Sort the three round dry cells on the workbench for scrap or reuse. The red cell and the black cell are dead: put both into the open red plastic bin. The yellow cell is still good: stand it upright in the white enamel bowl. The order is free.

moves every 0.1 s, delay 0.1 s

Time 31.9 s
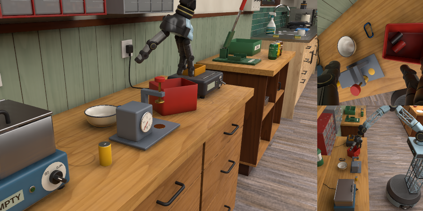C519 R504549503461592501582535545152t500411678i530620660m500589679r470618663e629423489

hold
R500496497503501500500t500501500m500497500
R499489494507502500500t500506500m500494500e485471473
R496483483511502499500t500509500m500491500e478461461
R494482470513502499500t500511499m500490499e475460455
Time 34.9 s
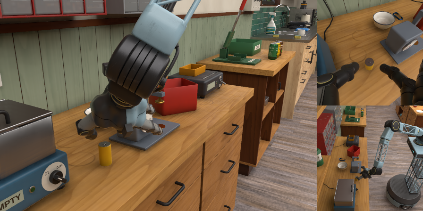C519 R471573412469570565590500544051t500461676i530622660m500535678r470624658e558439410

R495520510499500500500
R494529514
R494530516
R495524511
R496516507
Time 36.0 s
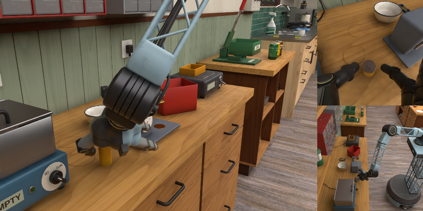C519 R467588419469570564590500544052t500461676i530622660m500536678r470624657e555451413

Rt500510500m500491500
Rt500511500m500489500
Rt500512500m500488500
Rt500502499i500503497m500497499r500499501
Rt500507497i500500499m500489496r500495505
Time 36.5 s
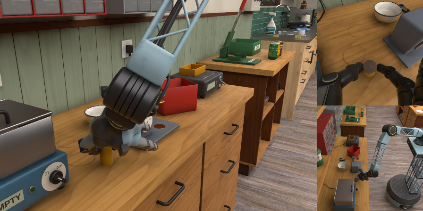C519 R467588419469570564590500544029t500473676i530621660m500525679r470624657e555451413

Rt500512495i500497503m500481492r500493506
Rt500514495i500494505m500480492r500493506
Rt500514496i500494505m500479493r500492506
Ri500493505r500492506
Rr500492506
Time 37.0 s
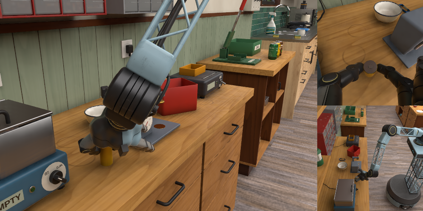C519 R467588419469570564590500544027t500474675i530613667m500524677r470615665e555451413

Ri500496503m500479492r500492505
R500493500i500495503r500493504
R500478500
R500461501i500499501r500494503
R500449501500499500500i500497501r500494503
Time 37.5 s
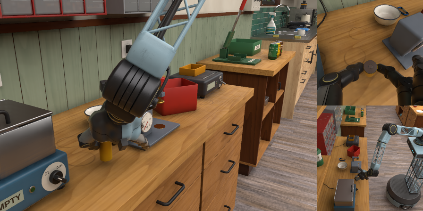C519 R467580419469570564590500544027t500474675i530606671m500524678r470604672e557445414

R499444504500497500500i500497501r500494503
R498443509500493500500i500498501r500495502
R496448514500489500500i500495502r500495502
R494458519500485499500
R492470523500482499500
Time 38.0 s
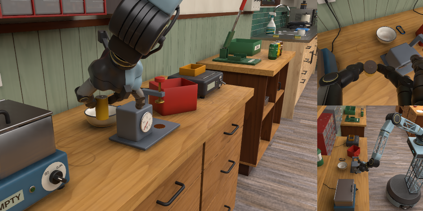C519 R466554423460570559583500555027t500474675i530601674m500524678r470596676e566426418

R491483525500481500500i500495502e521481529
R492493525499480500500
R492501525499480499500
R491504524500480500500
R491506525500480500500
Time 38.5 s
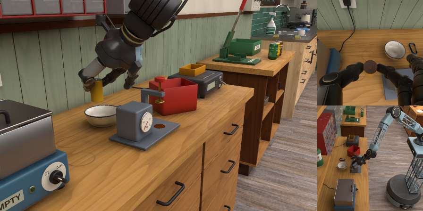C519 R460549437442571540556499583027t500474675i530595676m500524678r470595676e577417434

R493509526499480500500
R494510528499480500500
R495510528499480500500
R495510529499480501500
R496511530499481501500
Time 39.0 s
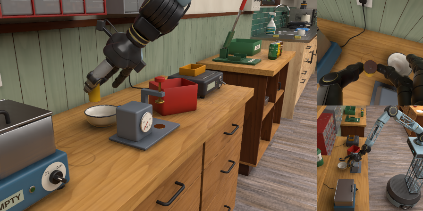C519 R456553449433571519527499596027t500474675i530594676m500524678r470595676e582420447

R497511532499481500500
R497512530499480500500
R498512531499480501500
R499513533499480501500
R499513535499480501500
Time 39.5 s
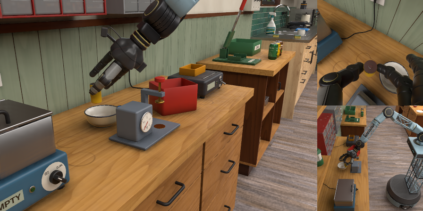C519 R454560466430571492488500599027t500474675i530594676m500524678r470595676e591434469

R499513533499480501500
R500514535499481501500
R501515536500481501500
R501515535500481501500
R501513531500483500500
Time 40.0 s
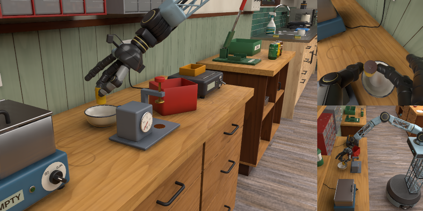C519 R454566481436571470457500590027t500474675i530594676m500524678r470595676e592450478

R502510525499487500500
R501506515499492501500
R500503506500496501500
hold
hold
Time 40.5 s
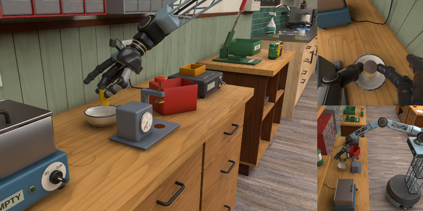C519 R455570490442570458441500581027t500474675i530594676m500524678r470595676e590467480

R500500500500501500500
R499503500
R498511498
R496519497
R496523497500501500500
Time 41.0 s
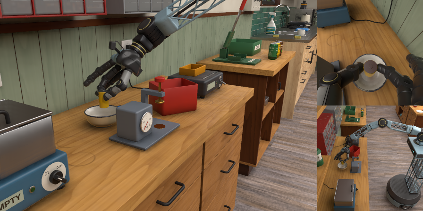C519 R454573489442570459442500581027t500474675i530594676m500524678r470595676e589468480

R497523498
R499521499
R500518500
R500514500
R500510500
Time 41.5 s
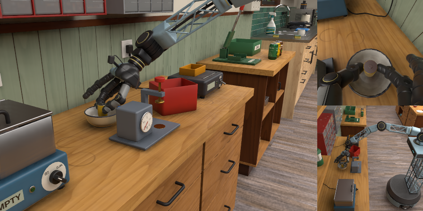C519 R453584489442570459443500582027t500474675i530594676m500524678r470595676e587478479

R500507500
R500503500
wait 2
Rt500510497m500483494
R500501500t500504499m500493498
Rt500499500m500500501
Rm500501500
Rt500499500
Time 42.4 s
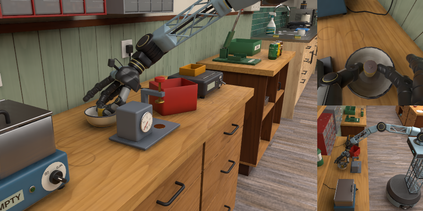C519 R453586489441570459443500582028t500473676i530594676m500525678r470595676e586480478

Rm500501499
Rt500498500m500502500
Rt500494500i500509496m500505500r500509496
R500499500t500493500i500517491r500517491
Rt500496500i500517490r500517490
Ri500516489r500516489
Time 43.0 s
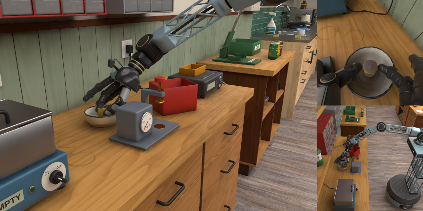C519 R453587489442570459443500582039t500468676i530603672m500530678r470603672e586480478

Ri500514490r500514489
R500498500t500498500i500510492m500502500r500511492
R501486500t500494500i500506495m500506500r500507495
R502471499t500491500i500503497m500509500
R506457498t500489500m500511500
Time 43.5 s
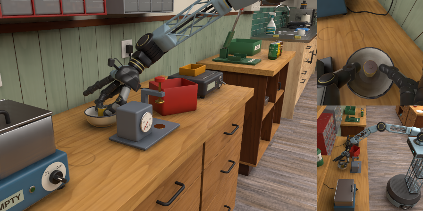C519 R453585489442570459443500582045t500465676i530622659m500533678r470624658e587478479

R512452497t500488500m500511500
R520451494t500488500m500511500r500502498
R527455490500499499500t500489500m500510500r500502498
R532460487
R533466484
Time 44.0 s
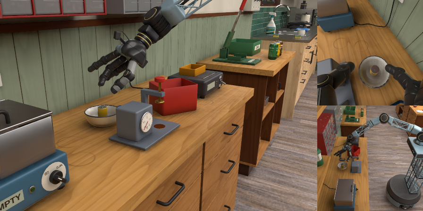C519 R461561486441570460443500582077t500449676i530624657m500549678r470623659e596453482

R528475484r500503497
R520483487
R510492492
hold
R501501500
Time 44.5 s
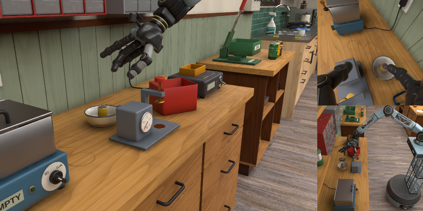C519 R473549479442571460443500582084t500445676i530624657m500553678r470623659e607435483

hold
hold
hold
hold
hold
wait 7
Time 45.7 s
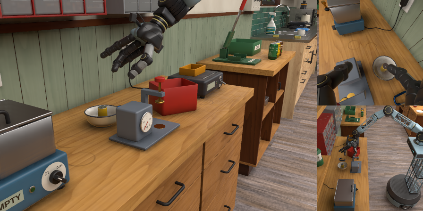C519 R473549479442571459443500582084t500445676i530624657m500553678r470623659e607436484

hold
hold
hold
hold
hold
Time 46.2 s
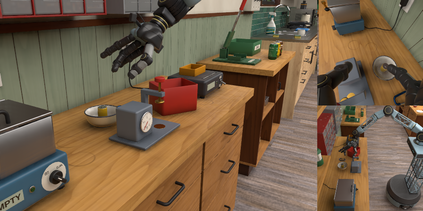C519 R473549479442571459443500582084t500445676i530624657m500553678r470623659e607436484

done
